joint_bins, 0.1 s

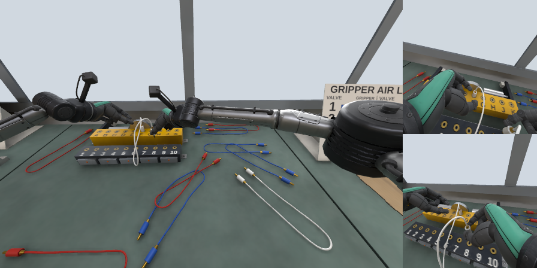R joints 107 16 -99 81 59 -33 100, 640 150 127, 3 69 -72, 100 1 5, 3, tips 15 34 124, 16 59 125, 7 45 64, -10 43 57, -21 42 52. L joints 83 62 -65 93 65 -44 77, 690 252 145, 32 -62 -71, -89 -46 0, 15, tips 15 -26 124, 15 -68 126, 6 -44 74, -10 -40 66, -21 -39 59. Torso joints 168. Base. Camera 192 -4 426, 81 -4 -58, -4 -100 1

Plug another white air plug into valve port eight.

124 127 127 128 121 129 132 0 128 128 128 128 128 128 128 128 128 128 128 128 128 128 128 126 128 133 119 161 123 84 39 128 128 128 128 128 128 128 128 128 128 128 128 128 128 128 128 128 128 128
